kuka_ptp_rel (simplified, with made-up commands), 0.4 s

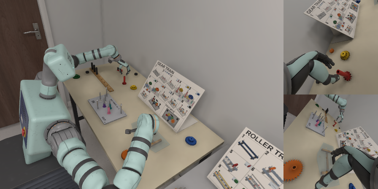R joints 13 94 23 123 135 -79 6, 435 -299 127, 0 0 -100, 57 82 0, 81, tips 13 -10 103, 18 89 104, 3 90 105. L joints 81 67 -43 71 114 -80 6, 685 310 98, 0 0 -100, -81 59 0, 28, tips 13 -19 104, 20 -60 105, 5 -59 105. Torso joints 118. Base. Camera 58 -768 807, 49 65 -59, 82 -56 7

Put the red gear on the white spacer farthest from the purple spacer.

L: PTP_REL {A1 -0.70, A2 -0.07, A3 0.07, A4 0.37, A5 -0.48, A6 0.70, A7 -0.17}
L: GRIP(28.0)
